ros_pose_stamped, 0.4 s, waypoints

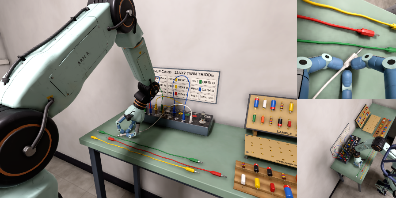R 385 193 5, -38 28 -88, 17 96 24, 16, tips 0 -15 132, 14 8 132, -13 9 133. Base. Camera -65 -344 428, 71 61 -34, 64 -76 -3
pose: {position: {x: 0.3848, y: 0.1925, z: 0.0049}, orientation: {x: -0.060, y: -0.968, z: -0.134, w: 0.203}}
gripper: {position: 0.0159}
thumb: {thumb_x: 0.0000, thumb_y: -0.0154, thumb_z: 0.1322}
index: {index_x: 0.0144, index_y: 0.0084, index_z: 0.1317}
middle: {middle_x: -0.0131, middle_y: 0.0087, middle_z: 0.1325}
base: {forward: 0.0000, left: 0.0000, turn_left: 0.000}

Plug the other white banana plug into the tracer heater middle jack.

pose: {position: {x: 0.3849, y: 0.1927, z: 0.0019}, orientation: {x: -0.058, y: -0.968, z: -0.133, w: 0.204}}
gripper: {position: 0.0140}
thumb: {thumb_x: 0.0000, thumb_y: -0.0137, thumb_z: 0.1324}
index: {index_x: 0.0122, index_y: 0.0073, index_z: 0.1327}
middle: {middle_x: -0.0122, middle_y: 0.0065, middle_z: 0.1324}
base: {forward: 0.0001, left: 0.0000, turn_left: 0.000}
